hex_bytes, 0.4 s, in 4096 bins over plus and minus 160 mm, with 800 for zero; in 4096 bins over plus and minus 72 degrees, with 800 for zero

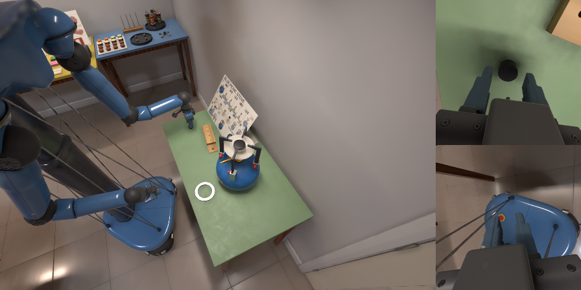R -383 1039 458, 15 87 48, 46 36 -81, 21. L -232 1005 929, 0 100 0, 41 0 -91, 46. Base. Camera 1046, -3 80 59, 100 4 0

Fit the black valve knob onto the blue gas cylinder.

800800800800800800C58809800922800800800817800800800
